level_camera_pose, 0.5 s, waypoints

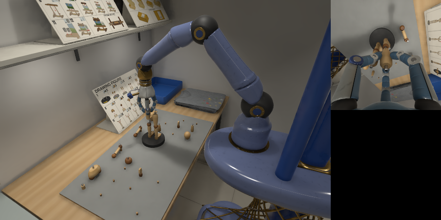R -106 516 884, -1 100 0, -11 0 99, 23, tips 0 -19 146, 17 10 146, -18 10 146. Base. Camera 1514, -1 50 87, 100 3 0
R474629471499600500489500599023t500500500i500500500m500500500 B500500500

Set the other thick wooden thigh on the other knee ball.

R474630471499600499488500599009t500509496i489492494m512493493
